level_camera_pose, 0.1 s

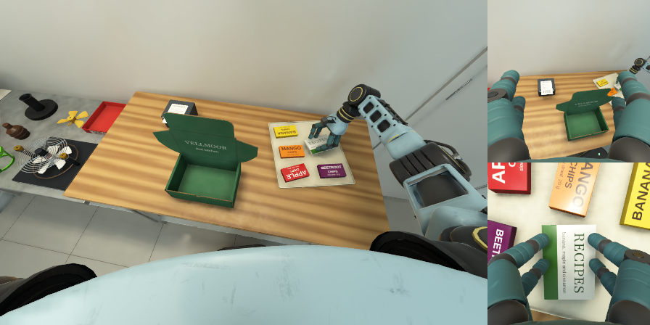R 308 598 437, -35 93 -12, -32 0 95, 44, tips 19 -30 131, 19 30 131, -19 35 132, -19 -34 132. L -348 85 217, 40 39 83, 92 -13 -38, 112, tips 19 66 131, 19 -66 131, -19 -66 131, -19 66 131. Base. Head -5 60. Camera 647, 0 87 49, 100 0 0
R577650359465593488468500595044t500500500i500500500m500500500r500500500 L413521304540539583592487462112t500500500i500500500m500500500r500500500 B500500500 E500500

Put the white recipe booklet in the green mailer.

R577648359465593487468500595045m500490500r500509499
